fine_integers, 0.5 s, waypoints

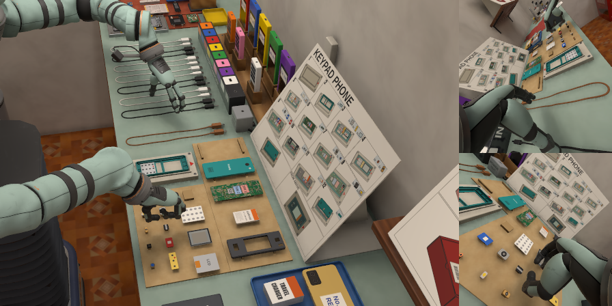R 482 -344 45, -1 2 -100, 100 -5 -1, 9, tips 14 23 90, 15 53 91, 5 36 62. L 546 35 72, 0 0 -100, -57 82 0, 81, tips 13 10 103, 18 -89 104, 3 -90 105. Base. Camera 396 -1106 922, 21 71 -67, 97 -25 4
48184,-34413,4487,-22615,-21480,-115,872,1413,2319,9014,1481,5281,9103,525,3621,6151,54559,3527,7204,-9351,29981,0,8060,1268,1031,10332,1783,-8903,10426,347,-8953,10525,0,0,0

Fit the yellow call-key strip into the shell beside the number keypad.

48576,-42872,3291,-22942,-21669,-619,827,1462,2499,9022,1485,5453,9199,521,3632,6191,54559,3525,7203,-9354,29982,-7,8060,1268,1031,10332,1784,-8903,10426,347,-8953,10525,-6,-12,-1
